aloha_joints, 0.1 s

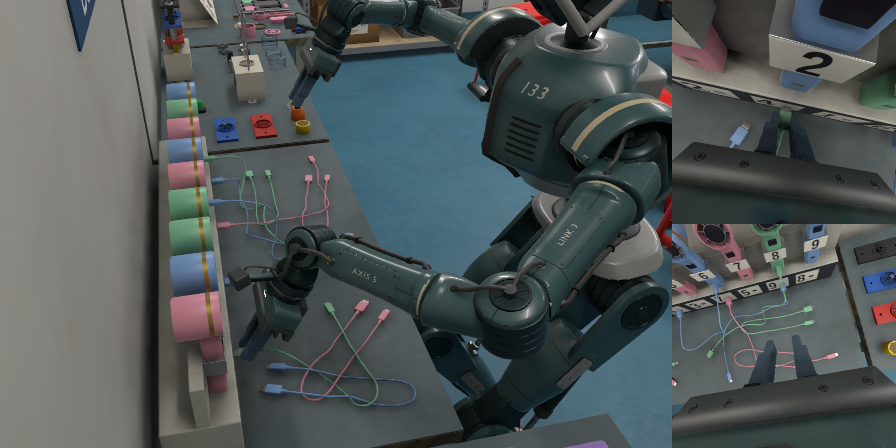R joints 65 83 -49 126 76 -82 42, 435 -349 221, 52 0 -86, 0 -100 0, 23. L joints 70 36 -80 88 49 -69 56, 609 180 46, 51 0 -86, 0 -100 0, 16. Torso joints 315. Base. Camera 628 926 791, -17 -80 -57, -98 22 -1
[1.225, 0.636, -1.399, 1.530, 0.857, -1.197, 0.971, 0.14, 1.134, 1.441, -0.851, 2.207, 1.331, -1.430, 0.737, 0.21, 0.315, 0.000, 0.000, 0.000]

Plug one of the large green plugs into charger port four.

[1.229, 0.608, -1.394, 1.466, 0.864, -1.175, 0.939, 0.00, 1.133, 1.438, -0.852, 2.203, 1.330, -1.431, 0.736, 0.21, 0.315, 0.000, 0.000, 0.000]
